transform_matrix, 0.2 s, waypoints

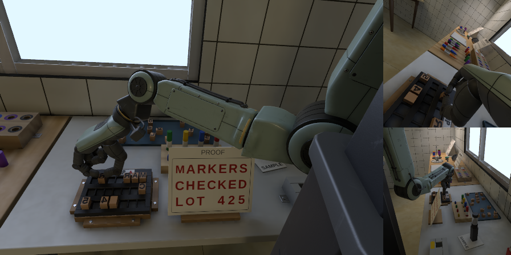R 134 479 38, -5 -4 -100, -25 97 -2, 2, tips 23 41 129, 24 70 131, 9 54 76, -13 52 67. Base. Camera -239 199 470, 83 14 -54, 22 -97 8
matrix: -0.966 -0.253 -0.046 0.134 -0.252 0.967 -0.037 0.479 0.054 -0.024 -0.998 0.038; gripper: 0.002; thumb: 0.023 0.041 0.129; index: 0.024 0.070 0.131; middle: 0.009 0.054 0.076; ring: -0.013 0.052 0.067
base: 0.000 0.000 0.000

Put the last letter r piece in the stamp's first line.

matrix: -0.966 -0.253 -0.046 0.134 -0.252 0.967 -0.036 0.479 0.054 -0.023 -0.998 0.039; gripper: 0.000; thumb: 0.024 0.045 0.127; index: 0.025 0.066 0.129; middle: 0.008 0.053 0.076
